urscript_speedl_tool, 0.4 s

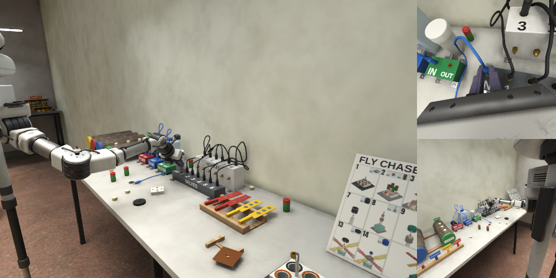R -163 423 1332, 34 70 62, 87 1 -49, 12. Base. Camera 504, -1 22 98, 100 4 0

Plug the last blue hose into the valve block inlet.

speedl(in_tool([-0.016, -0.001, 0.015, 0.00, 0.00, 0.00]), a=5)
rq_move(255)
set_base([0.000, 0.000, 0.000])
